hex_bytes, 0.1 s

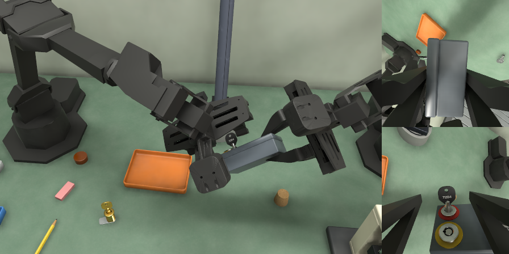R 66 445 424, 47 78 40, 86 -52 -1, 58. L 133 429 384, -66 74 14, 30 43 -85, 33. Camera 654, 0 70 71, 100 0 0

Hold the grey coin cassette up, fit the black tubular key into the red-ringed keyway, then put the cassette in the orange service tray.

8377C378F80080080000E800800800800800800A4E
